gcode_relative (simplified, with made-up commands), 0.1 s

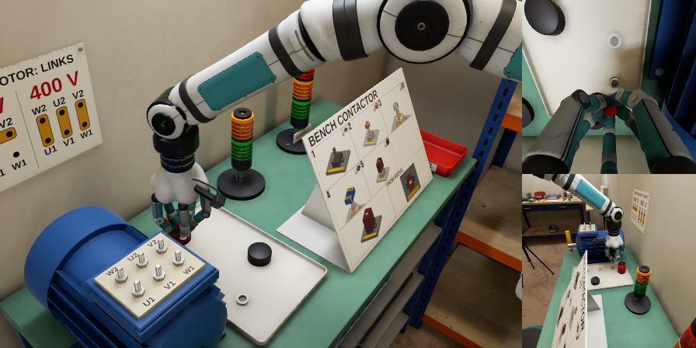R 710 245 91, 0 0 -100, 82 57 0, 12, tips 0 -12 146, 13 -4 145, 9 13 146, -8 12 146, -12 -3 145. Camera 191 695 737, 48 -64 -61, -78 -62 4

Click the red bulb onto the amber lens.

G91 G1 X4.6 Y-16.9 Z17.3 A0.0 B0.0 C1.4 S39.2
